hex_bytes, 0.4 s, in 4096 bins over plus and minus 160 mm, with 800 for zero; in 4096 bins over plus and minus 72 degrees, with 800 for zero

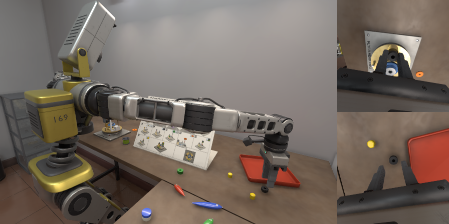R 361 398 517, 0 100 0, 19 0 98, 39. L -397 368 1051, 0 100 0, 66 0 75, 23. Base. Camera 453, 0 28 96, 100 -1 0

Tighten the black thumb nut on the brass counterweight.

800800800800800800A448008008007FE7FBD1FFED800800800
